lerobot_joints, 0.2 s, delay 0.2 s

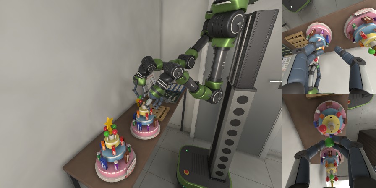R joints -55 48 55 145 83 62, 524 299 1117, 0 0 -100, -99 15 1, 15, tips 0 -17 145, 12 15 146, -12 15 146. L joints 43 -4 135 5 -86 -156, 401 441 1131, 29 -19 -94, 54 84 0, 27, tips 0 23 145, 12 -22 147, -12 -21 147. Torso joints 785. Base. Camera 230 1056 1514, 32 -85 -42, -94 -34 -5
{"right_j1.pos": -54.7, "right_j2.pos": 47.9, "right_j3.pos": 54.7, "right_j4.pos": 144.9, "right_j5.pos": 83.4, "right_j6.pos": 61.8, "right_grip.pos": 12, "right_thumb_x.pos": 0.0, "right_thumb_y.pos": -16.9, "right_thumb_z.pos": 144.6, "right_index_x.pos": 11.5, "right_index_y.pos": 15.3, "right_index_z.pos": 146.1, "right_middle_x.pos": -11.5, "right_middle_y.pos": 14.7, "right_middle_z.pos": 146.1, "left_j1.pos": 42.6, "left_j2.pos": -4.4, "left_j3.pos": 134.5, "left_j4.pos": 5.1, "left_j5.pos": -86.4, "left_j6.pos": -156.0, "left_grip.pos": 22, "left_thumb_x.pos": 0.0, "left_thumb_y.pos": 22.8, "left_thumb_z.pos": 145.4, "left_index_x.pos": 11.5, "left_index_y.pos": -22.0, "left_index_z.pos": 147.1, "left_middle_x.pos": -11.5, "left_middle_y.pos": -21.2, "left_middle_z.pos": 146.8, "t1.pos": 785.5, "forward.pos": 0.0, "left.pos": 0.0, "turn_left.pos": 0.0}

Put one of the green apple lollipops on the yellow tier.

{"right_j1.pos": -54.7, "right_j2.pos": 47.7, "right_j3.pos": 54.1, "right_j4.pos": 144.9, "right_j5.pos": 82.8, "right_j6.pos": 61.9, "right_grip.pos": 0, "right_thumb_x.pos": 0.0, "right_thumb_y.pos": -9.0, "right_thumb_z.pos": 141.9, "right_index_x.pos": 11.5, "right_index_y.pos": 8.4, "right_index_z.pos": 143.5, "right_middle_x.pos": -11.5, "right_middle_y.pos": 8.7, "right_middle_z.pos": 144.1, "left_j1.pos": 42.7, "left_j2.pos": -4.3, "left_j3.pos": 134.5, "left_j4.pos": 5.1, "left_j5.pos": -86.4, "left_j6.pos": -156.0, "left_grip.pos": 22, "left_thumb_x.pos": 0.0, "left_thumb_y.pos": 22.3, "left_thumb_z.pos": 145.5, "left_index_x.pos": 11.5, "left_index_y.pos": -22.2, "left_index_z.pos": 147.0, "left_middle_x.pos": -11.5, "left_middle_y.pos": -21.3, "left_middle_z.pos": 146.7, "t1.pos": 785.5, "forward.pos": 0.1, "left.pos": 0.1, "turn_left.pos": 0.0}
